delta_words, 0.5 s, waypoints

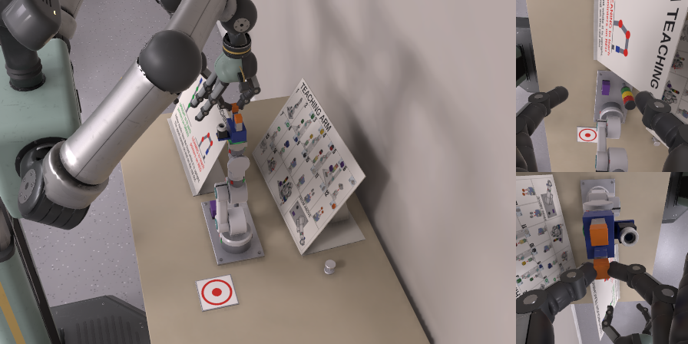R -26 953 1165, -3 100 2, -96 -2 -29, 8, tips 0 -13 143, 23 87 142, 0 12 144, -23 88 141. L -146 1109 1387, 1 100 1, 96 -1 27, 65, tips 0 42 145, 23 -102 129, 0 -41 147, -23 -102 129. Base. Camera 1432, 2 71 71, 100 -3 0

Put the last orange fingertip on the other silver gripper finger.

R down 10 tipaway 0 close 8t500530481i500503498m500457467r500501499 L right 0 tipaway 0 open 1t500500500i500500500m500500500r500500500 B500500500
